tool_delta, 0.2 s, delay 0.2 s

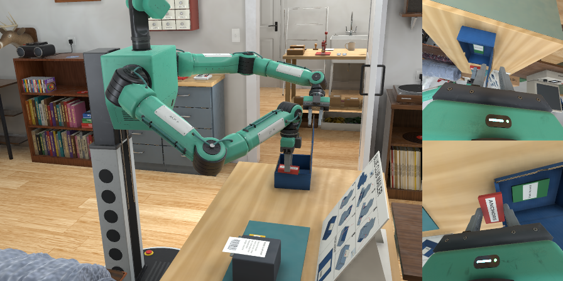R 266 628 1510, 0 100 1, 29 -1 96, 49. L 422 549 1779, -19 75 -64, 97 3 -25, 30. Base. Camera 1563, -1 32 95, 100 4 0

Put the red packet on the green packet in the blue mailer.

R491615509500500495484 L500500500 B500500500
